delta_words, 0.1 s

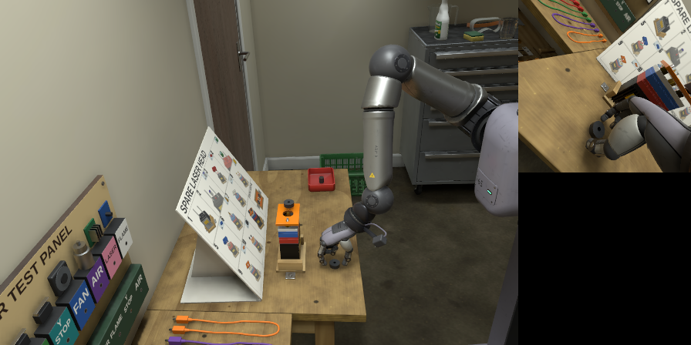R 117 717 789, 0 100 0, -99 0 12, 22, tips 12 15 104, 13 64 105, 6 37 62, -8 34 55. Base. Camera 734, -5 49 87, 100 10 0

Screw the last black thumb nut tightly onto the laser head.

R right 1 down 2 tipaway 0t500500500i499499500m500500500r500500500 B500500500
